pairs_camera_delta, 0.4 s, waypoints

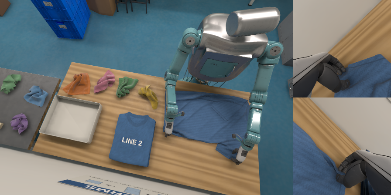R 160 250 1176, 0 37 93, -20 91 -37, 12, tips 16 37 122, 21 61 124, 4 66 125. L 610 411 1107, 0 38 93, 20 -91 37, 25, tips 15 -28 124, 21 -67 125, 4 -68 125. Base. Camera 1982, -1 -37 -93

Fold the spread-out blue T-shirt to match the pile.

R: position x=+0 y=+1 z=+4 rotation rx=+0.2 ry=+0.0 rz=+0.0 grip=+9 thumb thumb_x=+0 thumb_y=-8 thumb_z=+2 index index_x=+0 index_y=+3 index_z=+1 middle middle_x=+0 middle_y=+0 middle_z=+1 | L: position x=+0 y=+1 z=+5 rotation rx=+0.4 ry=+0.1 rz=-0.1 grip=-25 thumb thumb_x=+2 thumb_y=-20 thumb_z=-5 index index_x=-1 index_y=+13 index_z=-4 middle middle_x=+0 middle_y=+7 middle_z=-2 | base forward=+0 left=+0 turn_left=+0.0
